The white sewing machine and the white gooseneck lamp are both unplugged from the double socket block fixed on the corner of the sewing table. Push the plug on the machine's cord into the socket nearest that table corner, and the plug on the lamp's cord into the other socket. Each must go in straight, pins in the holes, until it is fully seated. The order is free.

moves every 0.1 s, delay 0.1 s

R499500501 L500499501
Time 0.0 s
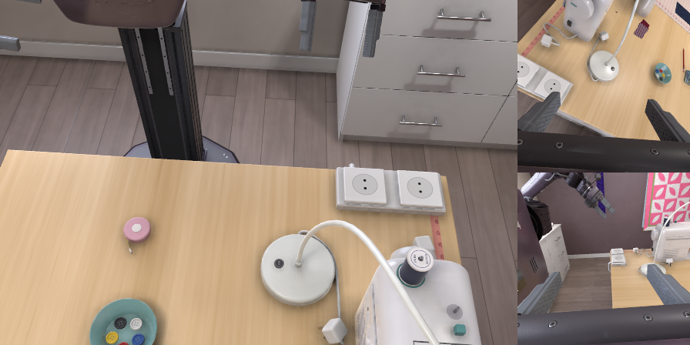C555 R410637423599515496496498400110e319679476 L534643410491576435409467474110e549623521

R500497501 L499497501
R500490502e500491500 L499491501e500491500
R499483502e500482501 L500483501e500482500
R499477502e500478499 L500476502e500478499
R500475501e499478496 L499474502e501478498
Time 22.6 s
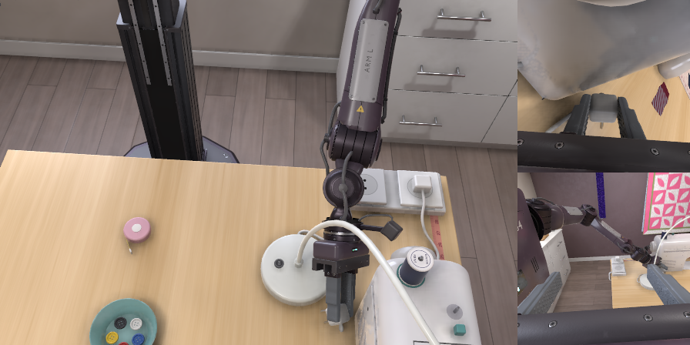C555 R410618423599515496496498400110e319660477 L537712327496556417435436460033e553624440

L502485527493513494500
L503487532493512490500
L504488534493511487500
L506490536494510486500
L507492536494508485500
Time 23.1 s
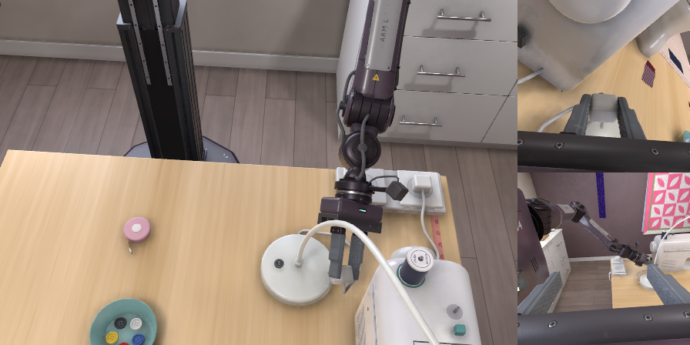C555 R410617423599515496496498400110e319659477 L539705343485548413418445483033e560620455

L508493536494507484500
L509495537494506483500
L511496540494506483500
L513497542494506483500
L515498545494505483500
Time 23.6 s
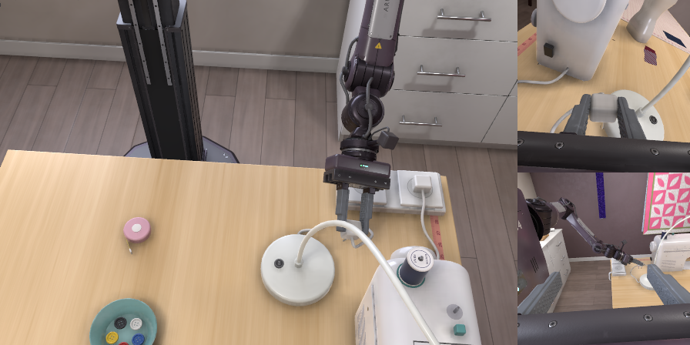C555 R410618423599515496496498400110e319659477 L545703363489542410404472499033e563615471

L516499548494504484500
L516501547495503487500
L516501544496502490500
L514501537498501493500e499493505
L510502528499501496500e500496501
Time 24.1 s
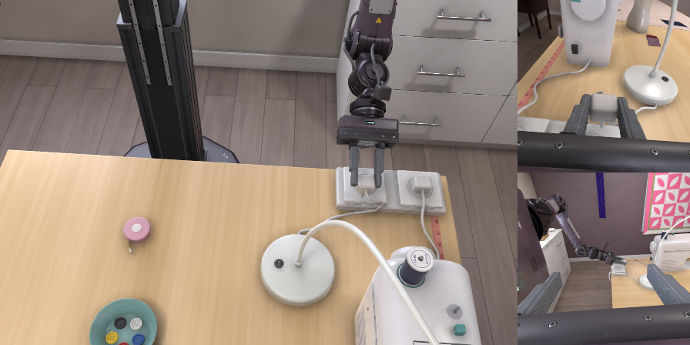C555 R410617423599515496496498400110e319659477 L554703388493535407400498507033e564610481

L506502515e500499500
Le500500500
L499499501
L499499501
hold
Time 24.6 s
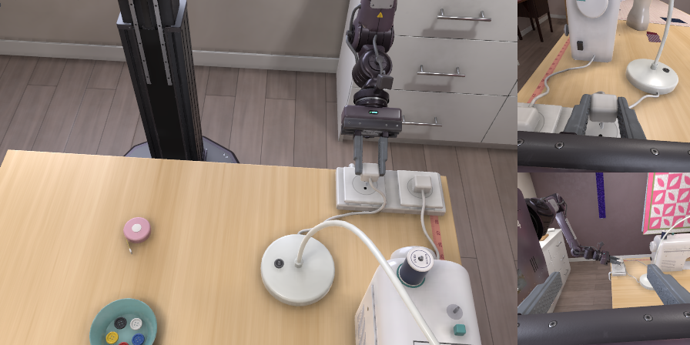C555 R410618423599515496496498400110e319659477 L557703393493535407400500507033e564608481

L499503502
L499505503
L499506503
L499506503
L499505502
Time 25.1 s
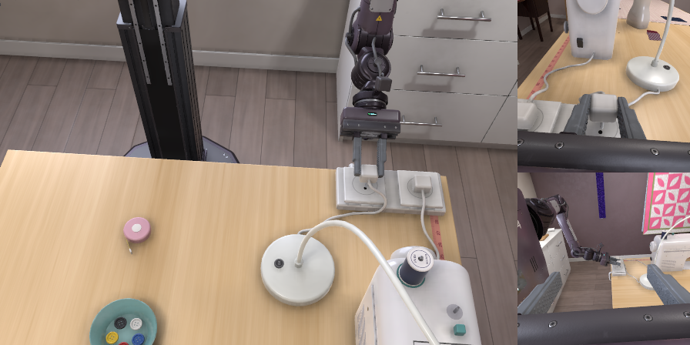C555 R410618423599515496496498400110e319659477 L556706394493535407400500507033e564610479

L499505501
L499506501
L500506502
L499507501501500500500
L498507500
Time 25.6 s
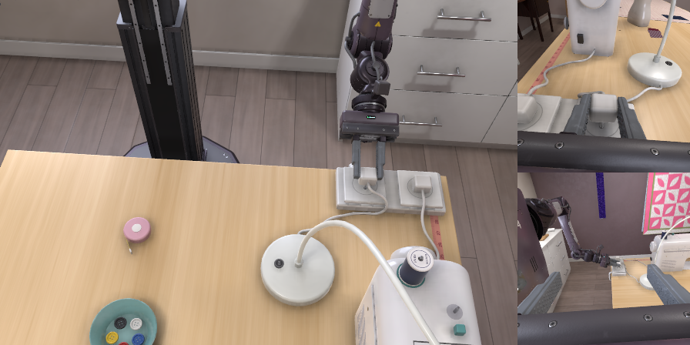C555 R410617423599515496496498400110e319659477 L557709394493535406400500507033e564613476

L499505501
hold
hold
hold
L499506500502500500500
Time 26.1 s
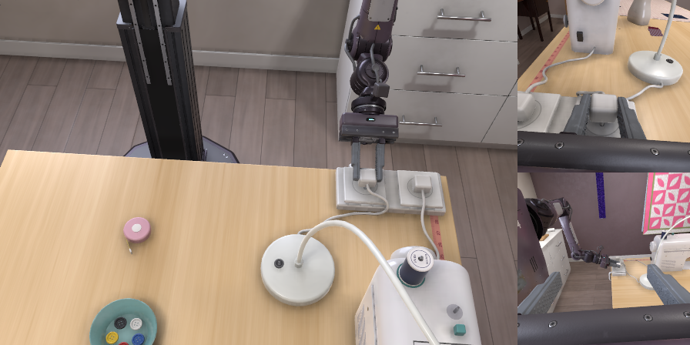C555 R410618423599515496496498400110e319659477 L557710394493535406400500507033e564614475

L500510499503500500500
L501511498
L501513498503499500500
L501515497505499500500
L502517497
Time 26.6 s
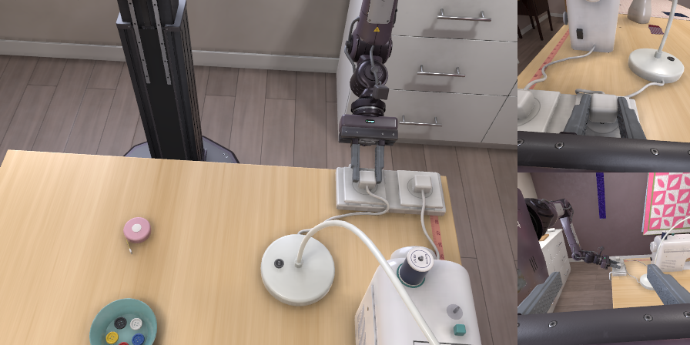C555 R409617424599515496496498400110e319659477 L557712394493536407400500507033e564615473

L502516497504500501500
L502517497504499502500
L502518497503499501500
L502519497503500500500
L502520496505500498500
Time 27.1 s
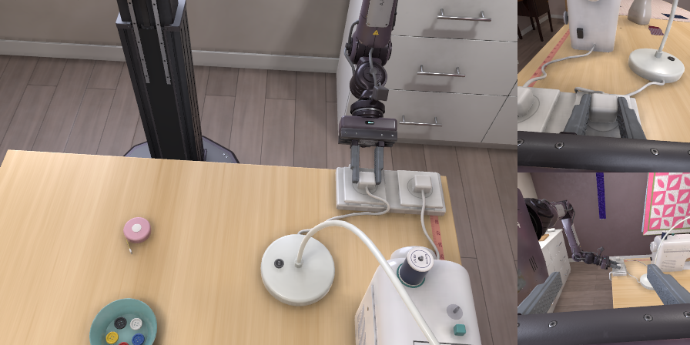C555 R409617424599515496496498400110e319659477 L557712394493533406400499507033e563617471

L502520496507500498500
L502520496508500499500
L502519496
L501513497506500500500
L500506499503500500500
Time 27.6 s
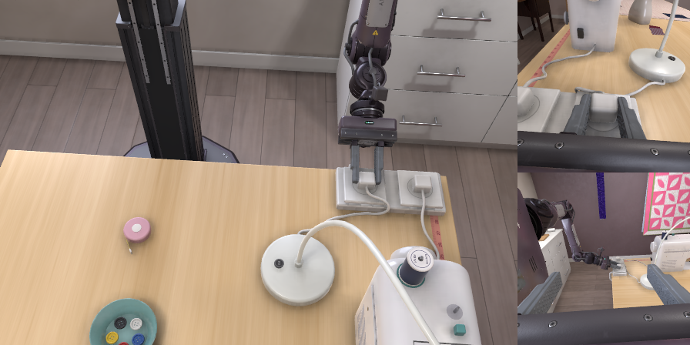C555 R409617424599515496496498400110e319659477 L557712394494534406400500507033e563617471

L499505499
hold
hold
hold
L499501500501500500500
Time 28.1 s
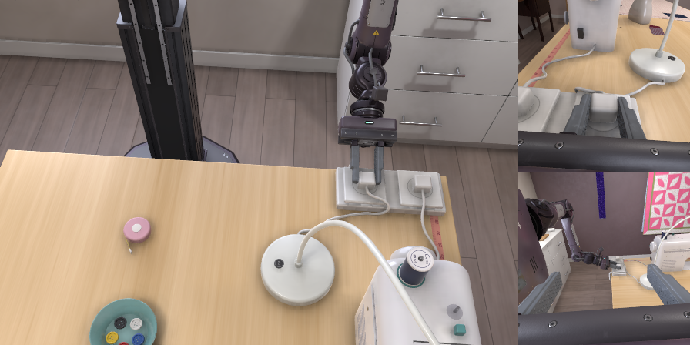C555 R410617423599515496496498400110e319659477 L557712394494534406400500507033e564616472

L498498501
L498497501500499500500
hold
hold
hold
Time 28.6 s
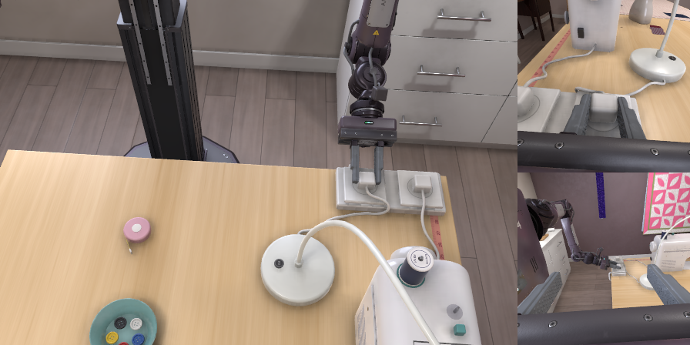C555 R410617423599515496496498400110e319659477 L557712394494534406400500506033e564616472

L498498501
L498500501500500500515
hold
hold
hold
hold
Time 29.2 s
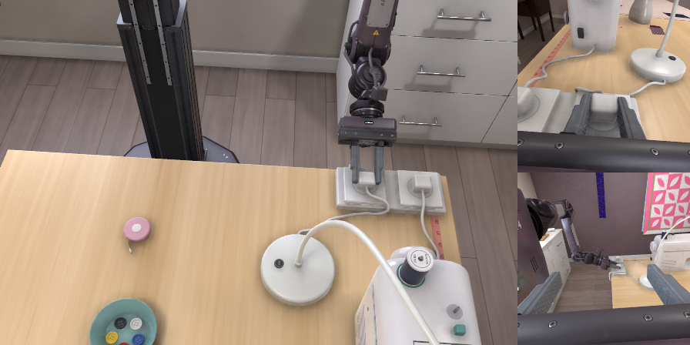C555 R410617423599515496496498400110e319659477 L556712394494534406400500506047e564616472

L499500501
L499498502
L500488507
Re500500500 L500476512500500500508e501477519
L500467519
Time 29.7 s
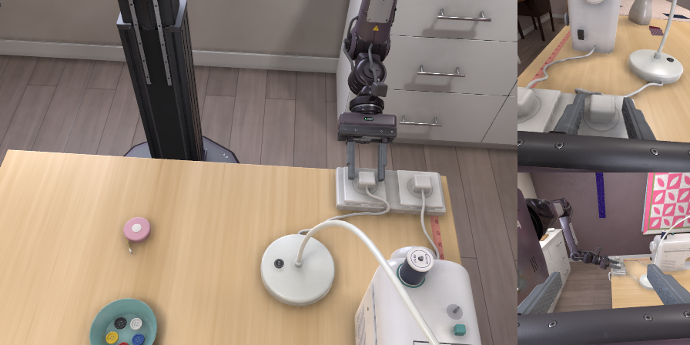C555 R410617423599515496496498400110e319659477 L556707396494535406400500506056e564611477

L500463525500500500507
L500463525
L500466523
L500472518
L500480514
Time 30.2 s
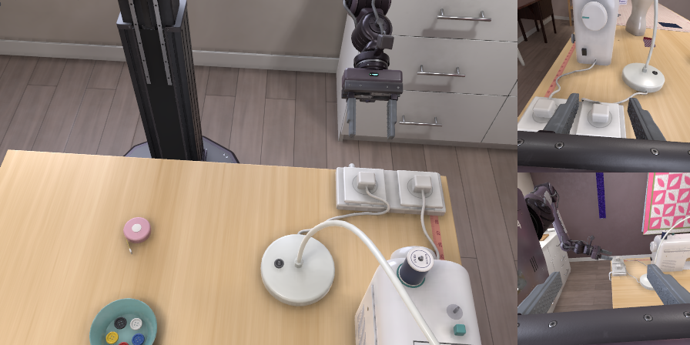C555 R410617423599515496496498400110e319659477 L557689409494535406400500506063e560593490

L500489508
L500496503
L500499501
hold
hold
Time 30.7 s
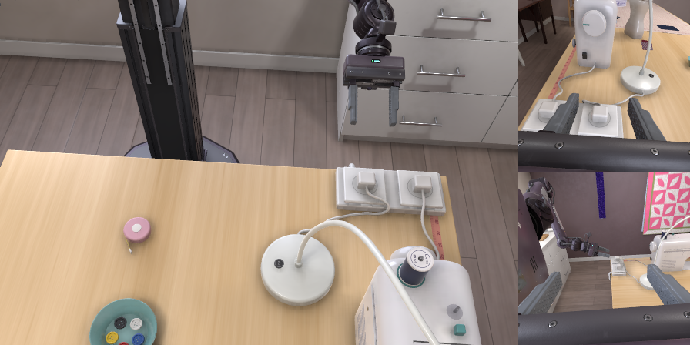C555 R410617423599515496496498400110e319659477 L557686410494535406400500506063e559590492

hold
hold
hold
hold
hold
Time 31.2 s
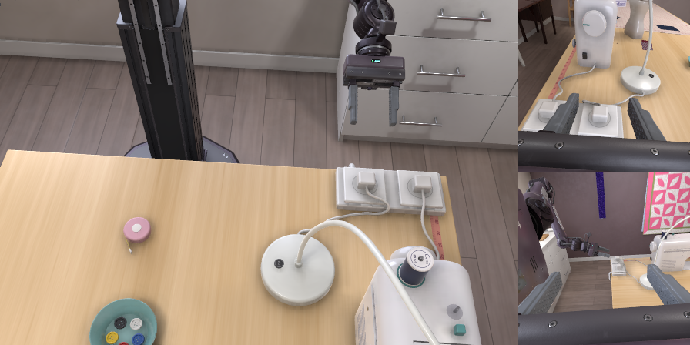C555 R410617423599515496496498400110e319659477 L557686410494535406400500506063e559590492

hold
hold
hold
hold
hold
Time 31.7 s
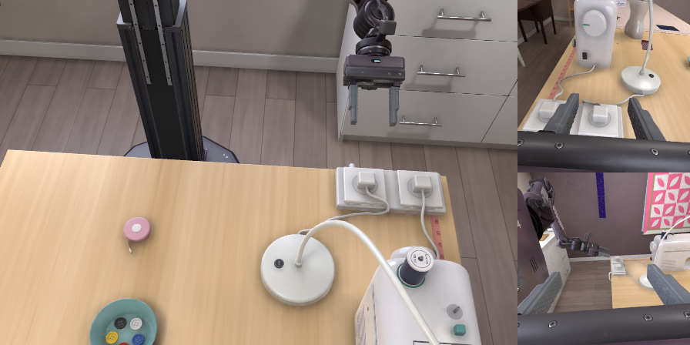C555 R410617423599515496496498400110e319659477 L557686410494535406400500506063e559590492

done
